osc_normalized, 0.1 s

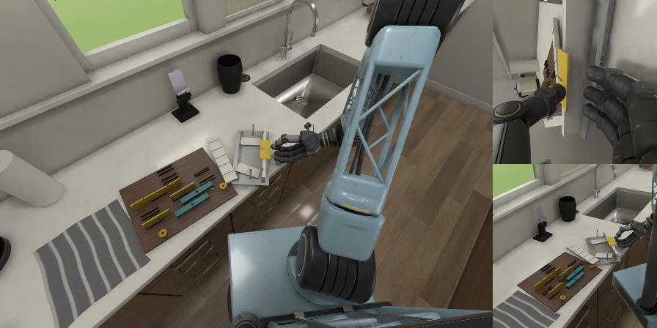R 530 4 983, 15 89 -42, -7 -41 -91, 24, tips 0 -25 176, 30 23 178, 0 22 178, -30 23 178. Camera 10 196 1678, 55 -6 -83, -11 -99 0

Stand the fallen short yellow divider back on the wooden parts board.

[0.002, 0.013, 0.003, 0.000, 0.000, 0.000, 0.69, 0.000, 0.000, 0.000, 0.000, 0.000, 0.000, 0.000, 0.000, 0.000, 0.000, 0.000, 0.000]
